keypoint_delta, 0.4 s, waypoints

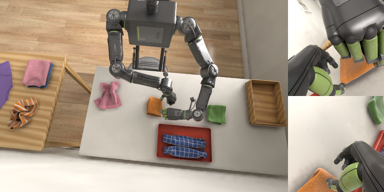R 148 1066 292, -39 90 -20, 92 38 -9, 22, tips 15 21 124, 15 73 125, 7 44 74, -10 40 66, -21 39 60. L 140 1068 204, -51 86 6, 85 52 -9, 24, tips 15 -19 124, 15 -73 125, 7 -44 74, -10 -41 66, -21 -39 60. Base. Camera 1125, 0 96 29, 100 0 0

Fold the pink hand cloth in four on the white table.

R477447513561527495566504494t500500500i500500500m500500500r500500500l500500499 L472439502573515492571544492t500498500i500500500m500500499r500500500l500500500 B500500500
